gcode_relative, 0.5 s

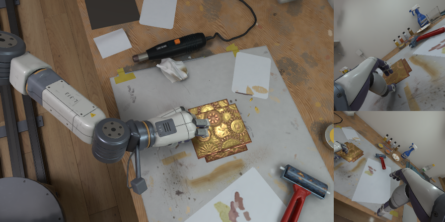R 586 -227 218, 0 0 -100, 100 0 0, 96, tips 15 -12 123, 21 106 124, 4 106 125, -13 107 122, -28 104 102. L 706 47 28, 53 0 -85, -85 0 -53, 30, tips 15 -24 124, 24 -69 125, 6 -70 125, -10 -40 66, -21 -39 60. Camera 547 -96 694, 16 31 -94, 95 -31 6

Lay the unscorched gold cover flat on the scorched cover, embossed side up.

T2 G91 G1 X-43.7 Y0.5 Z41.0 A0.0 B0.0 C0.5 S40.7
T2 M100 (thumb) -0.4 6.2 -0.1
T2 M100 (index) 0.0 -6.2 0.0
T2 M100 (middle) 0.0 -6.4 0.1
